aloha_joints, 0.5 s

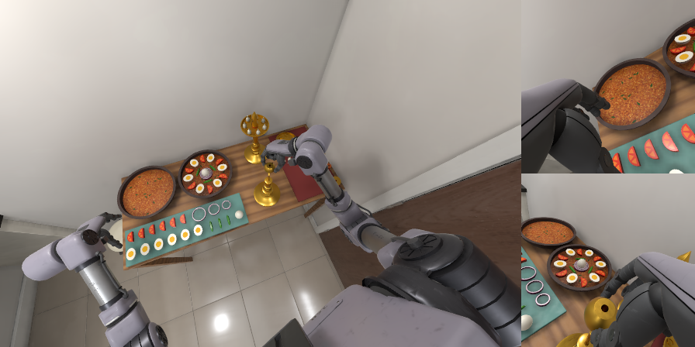R joints 5 20 129 39 -93 15, 447 -244 1145, -9 30 -95, 98 22 -2, 22, tips 14 20 124, 23 71 126, 5 45 63, -12 43 56, -28 41 50. L joints 23 17 89 22 -79 -6, 583 361 1063, -7 -3 -100, -99 11 7, 96, tips 15 12 123, 26 -105 124, 5 -106 125, -16 -106 122, -40 -102 103. Torso joints 653. Base. Camera 210 -35 1744, 35 -24 -90, -57 -82 0
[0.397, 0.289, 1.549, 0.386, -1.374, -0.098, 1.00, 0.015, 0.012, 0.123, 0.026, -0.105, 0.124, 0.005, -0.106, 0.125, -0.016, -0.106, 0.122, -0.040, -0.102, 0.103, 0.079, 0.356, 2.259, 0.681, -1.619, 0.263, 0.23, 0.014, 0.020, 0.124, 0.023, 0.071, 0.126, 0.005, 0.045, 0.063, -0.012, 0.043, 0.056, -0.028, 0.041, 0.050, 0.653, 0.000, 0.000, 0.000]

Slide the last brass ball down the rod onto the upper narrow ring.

[0.398, 0.289, 1.548, 0.386, -1.373, -0.098, 1.00, 0.015, 0.012, 0.123, 0.026, -0.105, 0.124, 0.005, -0.106, 0.125, -0.016, -0.106, 0.122, -0.040, -0.102, 0.103, 0.045, 0.332, 2.218, 0.653, -1.566, 0.213, 0.07, 0.019, 0.051, 0.114, 0.020, 0.040, 0.113, 0.005, 0.045, 0.063, -0.012, 0.043, 0.056, -0.028, 0.041, 0.050, 0.653, 0.000, 0.000, 0.000]
